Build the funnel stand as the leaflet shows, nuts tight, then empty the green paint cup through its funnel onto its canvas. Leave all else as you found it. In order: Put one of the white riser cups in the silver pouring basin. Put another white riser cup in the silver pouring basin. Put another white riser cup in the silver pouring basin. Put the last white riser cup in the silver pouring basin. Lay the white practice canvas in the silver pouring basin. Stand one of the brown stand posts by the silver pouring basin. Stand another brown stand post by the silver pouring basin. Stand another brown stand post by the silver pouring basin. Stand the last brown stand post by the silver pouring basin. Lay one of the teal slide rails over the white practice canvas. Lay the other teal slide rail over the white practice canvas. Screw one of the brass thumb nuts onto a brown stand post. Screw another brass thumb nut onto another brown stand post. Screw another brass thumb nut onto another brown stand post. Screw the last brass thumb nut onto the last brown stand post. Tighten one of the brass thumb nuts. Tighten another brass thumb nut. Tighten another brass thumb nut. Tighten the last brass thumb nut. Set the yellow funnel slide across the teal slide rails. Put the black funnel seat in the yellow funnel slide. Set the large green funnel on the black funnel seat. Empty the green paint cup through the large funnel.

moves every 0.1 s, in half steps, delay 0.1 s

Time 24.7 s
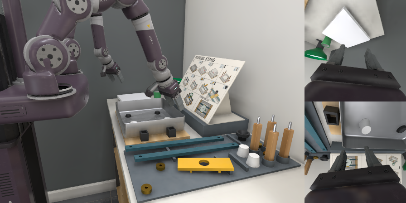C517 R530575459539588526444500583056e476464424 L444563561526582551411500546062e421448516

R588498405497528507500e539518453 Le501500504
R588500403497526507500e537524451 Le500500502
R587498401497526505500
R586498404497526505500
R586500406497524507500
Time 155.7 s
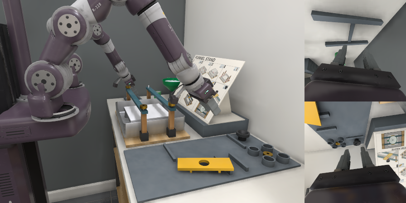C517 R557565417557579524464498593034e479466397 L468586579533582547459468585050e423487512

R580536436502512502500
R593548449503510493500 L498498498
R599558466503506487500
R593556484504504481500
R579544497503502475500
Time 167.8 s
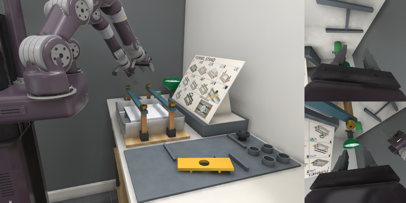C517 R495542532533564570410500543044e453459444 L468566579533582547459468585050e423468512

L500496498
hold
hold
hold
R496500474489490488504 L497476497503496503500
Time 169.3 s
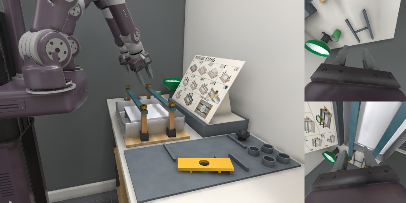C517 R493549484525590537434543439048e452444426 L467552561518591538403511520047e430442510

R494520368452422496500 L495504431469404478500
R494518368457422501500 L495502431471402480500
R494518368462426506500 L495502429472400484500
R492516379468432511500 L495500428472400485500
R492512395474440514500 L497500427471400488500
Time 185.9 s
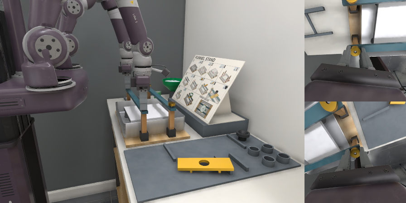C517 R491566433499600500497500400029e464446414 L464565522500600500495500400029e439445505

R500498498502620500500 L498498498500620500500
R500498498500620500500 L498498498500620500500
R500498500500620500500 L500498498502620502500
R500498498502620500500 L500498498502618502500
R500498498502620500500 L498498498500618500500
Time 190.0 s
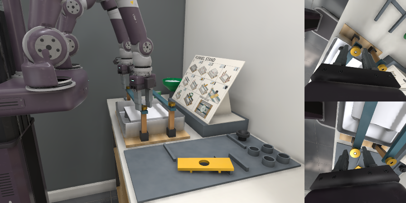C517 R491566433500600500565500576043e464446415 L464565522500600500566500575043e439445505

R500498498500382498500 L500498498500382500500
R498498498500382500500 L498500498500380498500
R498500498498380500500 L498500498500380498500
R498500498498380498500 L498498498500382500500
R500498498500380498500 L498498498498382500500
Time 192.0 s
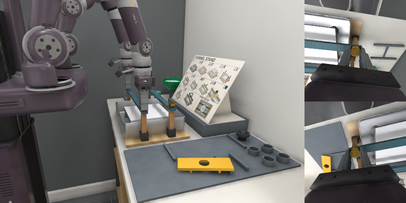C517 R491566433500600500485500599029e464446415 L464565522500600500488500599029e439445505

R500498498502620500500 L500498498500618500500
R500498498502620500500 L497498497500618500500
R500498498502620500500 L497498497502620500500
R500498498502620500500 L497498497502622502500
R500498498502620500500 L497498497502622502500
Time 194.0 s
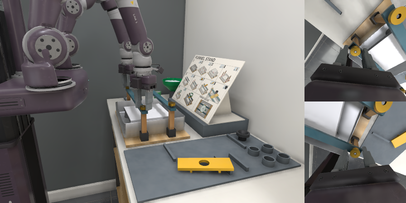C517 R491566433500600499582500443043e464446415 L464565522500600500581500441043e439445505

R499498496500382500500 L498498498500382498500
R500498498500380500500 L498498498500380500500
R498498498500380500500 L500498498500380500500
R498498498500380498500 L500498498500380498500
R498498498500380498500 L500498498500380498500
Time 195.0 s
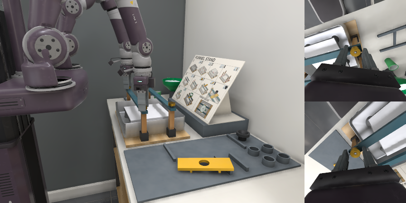C517 R491566433500600500510500599043e464446414 L464565522500600500512500599043e439445505

R498498498500500500460 L498498498500500500460
R498498498500500500460 L498498498500500500460
R500498498500500500490
R498498498500528500490 L498498498500526500500
R498498498500574500490 L498498498500574500500
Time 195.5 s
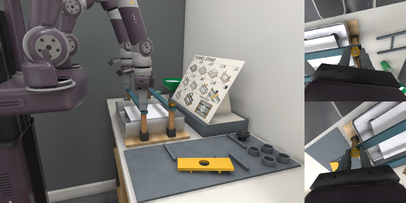C517 R491566433500600500505499600029e464446414 L464565522500600500507500600029e438445505

R500498498500608500500 L500498498500608500500
R500500498502620500500 L499498496502618500500
R500500498502620500490 L499498496502622500500
R498498498502620500490 L497498497502622500500
R500498498502620500490 L498498498500620500500
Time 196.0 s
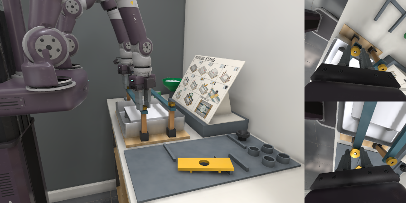C517 R491566433500600499581500559030e464446415 L465565522500600500582500558030e438445505

R500498500502622500490 L498498498502622500500
R500498500502622500500 L498498498502622500500
R500498500502622500500 L497498497500622500500
R500498498500596500500 L497498497500594500500
R500498498500548500500 L498498498500548500500
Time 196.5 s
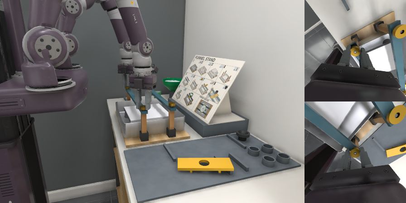C517 R491566433499600500589500455030e464446415 L465565522500600500588500453030e438445505

hold
hold
hold
hold
R500498498500502498514 L498498498500500500514
hold
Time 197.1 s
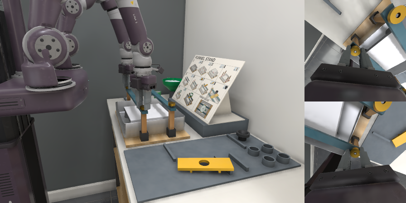C517 R491566433499600500578500438029e464446415 L464565522500600499577500436029e438445505

hold
hold
R498500498500472500500 L500498498500474500500
R498500498500426500500 L500498498500428500500
R498498498500394500500 L498498498500394498500
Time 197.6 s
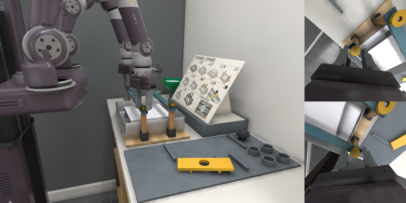C517 R491566433500600500586500449043e464446415 L464565522500600499585500447043e438445505

R498498498500382500500 L498498498500382498500
R498498498500380500500 L498498498500380500500
R500500498500380498500 L500500498500380500500
R500500498500380498500 L500500498500380500500
R500498498498380500500 L498498498500380500500
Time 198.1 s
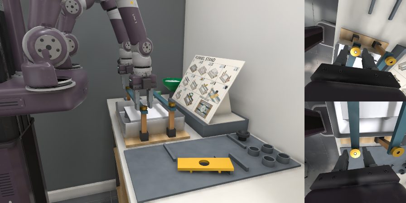C517 R491566433501600500586500552043e463446415 L464565522501600500587499550043e438445505

R498498498498380500500 L498498498500380500500
R498498498500380500500 L498498498500380500500
R498498498500406500500 L500498498500406500500
R500498498500454500500 L500498498500454498500
R500500498500488500460 L498498498500488498460
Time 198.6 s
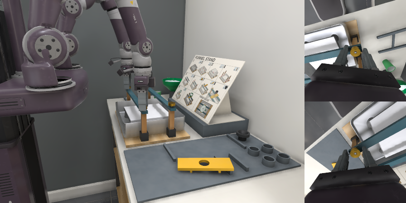C517 R491566433500600500506500600043e464446414 L464565522500600501509499600043e438445504

R498500498500500500460 L498498498500498500460
R498498498500502500467 L498498498500500500460
L500498498500502500490
R498498498500528500500 L500498498500528500490
R498498498500574500500 L500498498500574500490
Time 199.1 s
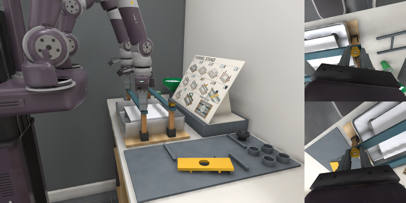C517 R491566433500600500506500600029e464446414 L464565522500600501509499600029e438445505

R498498498502608500500 L498498498500608500500
R500498498502620500500 L498498498502618502500
R500498498502620500500 L498498498502622502500
R500498498502622500500 L499498496502622500500
R500498498502622500500 L498498498502620500500
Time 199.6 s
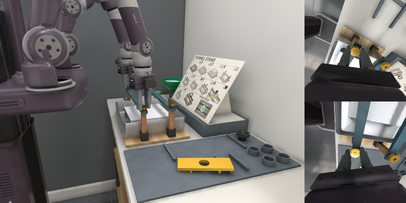C517 R491566433500600499587500550029e464446415 L465565522500600500588500548030e438445505

R498498500502622500500 L498498498500622500500
R500498500500622500500 L498498498500622500500
R500500498500620500500 L497498497500622500500
R500500498500596500500 L497498497500594500500
R500498498500548498500 L497498497500548500500
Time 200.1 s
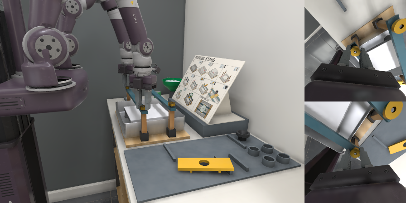C517 R491566433499600499585500447030e464446415 L465565522500600500584500445030e438445505

hold
hold
hold
R500498498502502500517 L498498498500500498517
hold
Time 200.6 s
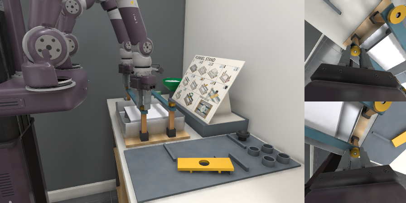C517 R491566433500600499578500438029e464446415 L464565522500600499577500436033e438445505

R498498498500500500500
hold
R498488498500498500500 L500488500500498500500
R500470498500494500500 L500470500500494500500
R504462499500474500500 L502462500500474500503
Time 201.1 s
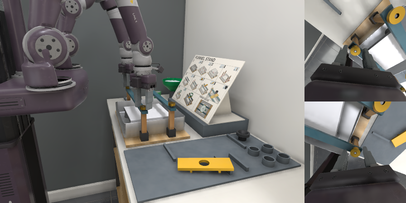C517 R491564433500600500579500438046e463446414 L465564522500600499577499437046e438445505

R506468501500444500503 L508468500500444500500
R513482501500418500500 L513480501500418500500
R517492504500402500500 L517490504500402500500
R519496504498394500500 L520496506500394500500
R519498504498390500500 L519498504500390500500
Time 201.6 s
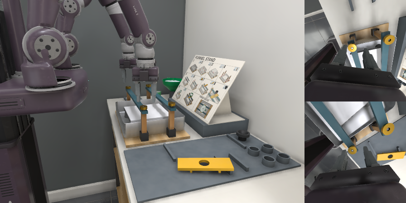C517 R494559434500600500600500498049e461443412 L468558523501600500600499496049e435442502

R517498504500390500500 L519498504500390500500
R515496505500390500500 L517496503500390498500
R517496504500390498500 L517496503500390498500
R517498504500392498500 L517496504500392498500
R517498503500392500500 L518498506498390500500
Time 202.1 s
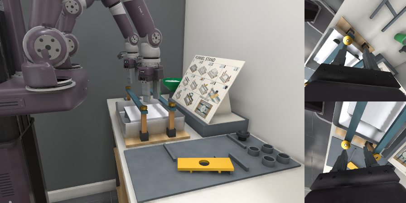C517 R499558436500600499555500584049e464444413 L473558525500600501556499583049e438443503

R519498504500392500500 L517498504498390500500
R519498504498390500500 L517498503500392500500
R517498504500390498500 L517496504500392498500
R517496504500390498500 L517496504500390498500
R517496504500392500500 L517496504500390500500
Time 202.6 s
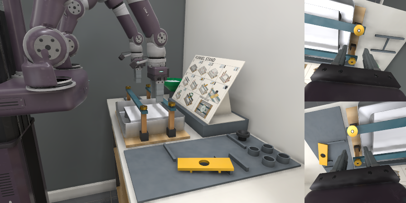C517 R505558437500600500459500591049e466446414 L478557526500600500461500592049e441445504

R517496504498390500500 L517496504500390500500
R517498504500390500500 L517498504500392498500
R517498504500392498500 L517498504500392498500
R517496503500392498500 L517496503500390500500
R517496504500390498500 L517496503500390500500
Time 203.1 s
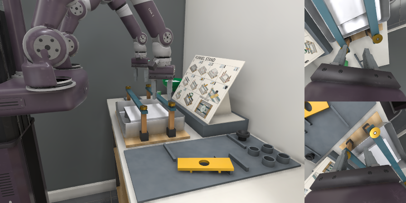C517 R510558439500600500401500515049e469447415 L483557528499600500401499516049e444447505

R517498504500390500500 L519496504500390498500
R517498504500390500500 L519498504500392498500
R517498504500390500500 L517496504500392500500
R517496504500392498500 L517496504500392500500
R517496503500392498500 L517498503500390498500
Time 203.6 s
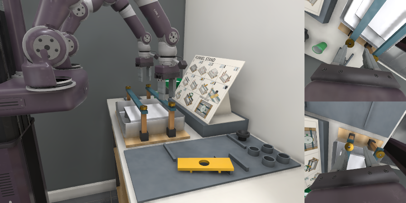C517 R515558440499600501435500424049e472450415 L489557529499600500433499426049e446449506

R517498503500396498500 L517496503502394498500
R515498503500404500500 L515496503500404500500
R511498502500422500500 L513496503500424500500
R509498502500446500500 L508498500500446500500
R504498501500468498500 L504498499500468500500
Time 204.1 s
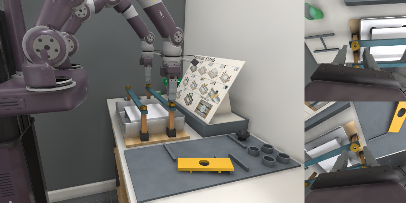C517 R519557441499600500513500401049e475452416 L493556531499600499511499401049e449451506

R500498498 L500498498500486500500
L498498498
hold
hold
R498516498 L498516500502502498500
R498534498 L498534500
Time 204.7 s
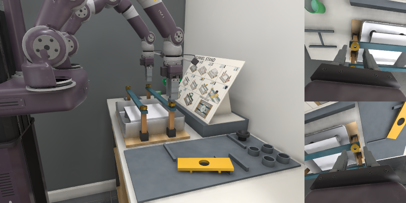C517 R519557442500600500522500402049e475452416 L493556531499600499521499402049e449451506

R498538500 L498538498
R498532500 L500530500
R498518498 L498516498
R498504498500500500460 L498504498502500500460
R498498498500500500460 L497498497502500500460
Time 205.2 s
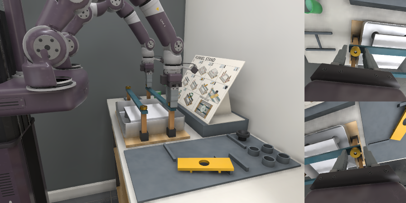C517 R519566442499600500522500402049e478456418 L493565531500600500520500402049e452455508

R498498498502500500464 L497496497500500500460
L498496498500500500472
R500498498500508500500 L498498500500508500500
R500498498500548500500 L498498498500548500500
R498498498502592500500 L500498498500592500500
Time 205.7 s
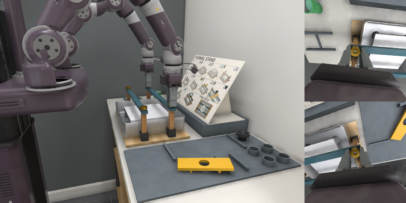C517 R519566442499600500520500402029e478456418 L493565531500600500518500402029e452455508

R498498498502614500500 L498498498500614500500
R498498500502618502500 L498498498500618500500
R500498500502620502500 L498498498500620500500
R500498498500620500500 L498496498500620502500
R500498498500620500500 L498496498500620502500
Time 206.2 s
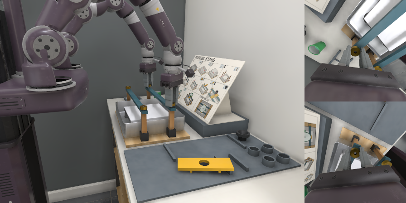C517 R519566442499600501430500429029e478456418 L493565531501600500429500430029e452455508

R498498498502618500500 L498498498500620500500
R498498498502618500500 L497498497502620500500
R498498498500620500500 L497498497502618502500
R498498498500620500500 L498498498500620502500
R498498498502620500500 L498498500500620502500
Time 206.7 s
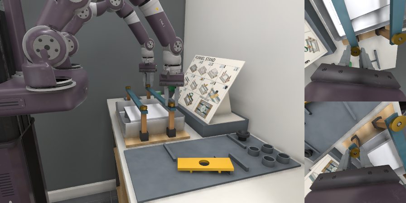C517 R519566442501600500404500529029e478456418 L493565531501600500405501531029e452455508

R498498498502620500500 L498498498502620502500
R498498498502620502500 L498496498502620502500
R498498498502620502500 L496498499502620500500
R498498498502620502500 L498498500502620500500
R498498498502620500500 L498498500502620502500
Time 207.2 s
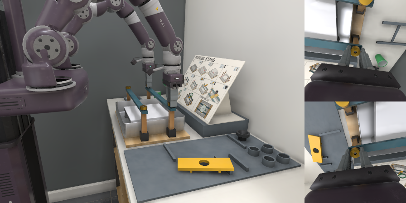C517 R519566442501600500483500599029e477456418 L493565531500600499485501599029e452456508

R498498498502618500500 L498498500502618502500
R498498498502618500500 L498498498502618500500
R498498498502620500500 L498498498502620500500
R498498498500620500500 L498498498502620500500
R498498498500620500500 L498498498500620500500
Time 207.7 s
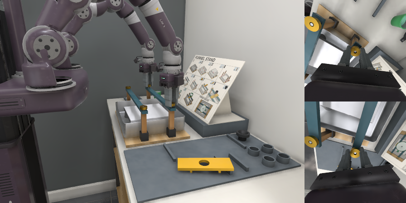C517 R519566442500600499580500560029e477456418 L493565531500600500581500559029e452456508

R498498498502620500500e502504502 L498498498500620500500e507496503
R498498498502620500500 L498498498502620500500
R498498498502620500500 L498498498502618500500
R498498498502612500500 L498496498500610500500
R498498498500570500500 L498496498500570500500
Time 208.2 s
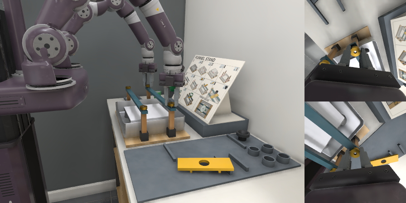C517 R519566442499600499590500456029e478457418 L493565531500600500589500455029e453455508

R498498498500526500500 L498498498500528500500
hold
R498498498
R500498498500500500514 L500496498500498500514
hold
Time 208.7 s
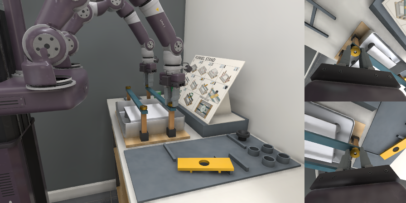C517 R519566442499600499572500431029e478457418 L493565531500600500571500429029e452455508

R498498498
L498498498
R498498498500492500500 L498498498500492500500
R500498498500450500500 L498498498500452500500
R500498498500406500500 L498498498500408500500
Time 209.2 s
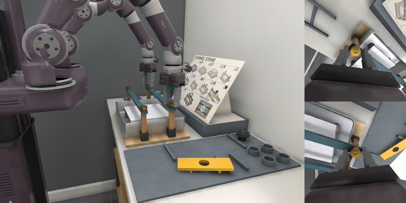C517 R519566442499600499574500432043e478457418 L493565531500600500573500431043e452455508

R498500498500386500500 L498498498500386500500
R498500498500382500500 L500498498500382500500
R498498498500380500500 L500498498500380500500
R500498498500380500500 L498498498500380500500
R500498498500380498500 L498498498500380500500
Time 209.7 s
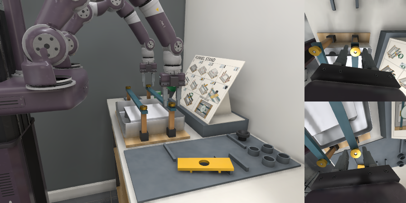C517 R519566442500600499597500523043e478457418 L493565531500600500598500521043e453455508

R500498498500382498500 L498498498500382500500
R498498498498382500500 L498498498500382498500
R498498498498380500500 L498498498500380498500
R498498498500380500500 L498498498498380500500
R500498498500382500500 L500498498498382500500
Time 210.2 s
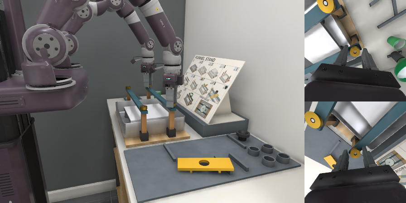C517 R519566442501600499523500597043e477456418 L493565531500600500525500597043e452455508

R500498498500382498500 L500498498500382500500
R498498498500380498500 L499498496500380500500
R498498498498380500500 L497498497500380498500
R498498498498382500500 L498498498500380498500
R498500498500382500500 L498498498500382500500
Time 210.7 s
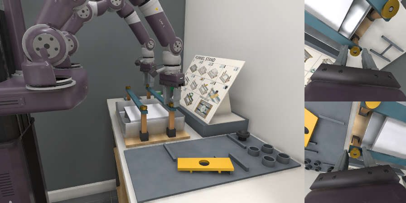C517 R519566442501600501424500565043e477456418 L493565531500600500426500567043e452455508

R498500498500380498500 L500498498500382500500
R500498498500380498500 L500498498500382498500
R500498498498380498500 L498498498500380498500
R498498498498382500500 L498498498500380498500
R498498498500382500500 L500498498500380500500
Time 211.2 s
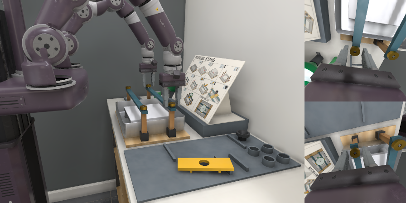C517 R519566442500600501407500462043e478456418 L493565531500600500406500465043e452455508

R498498498500382500500 L500498498500382500500
R500498498500380498500 L500498498500380498500
R500498498500380498500 L498498498500380498500
R498498498500388500500 L498498498500388500500
R498498498500430500500 L498498498500430500500
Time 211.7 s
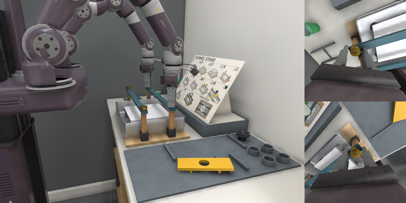C517 R519566442499600500491500400043e478457418 L493565531500600500489500401043e452455508

R498500498500474500460 L500498498500474500460
R497500497500496500460 L498498498500496500460
R497498497500500500460 L498496498500500500460
R498498498500500500490
R500498498500508500490 L500498498500508500500
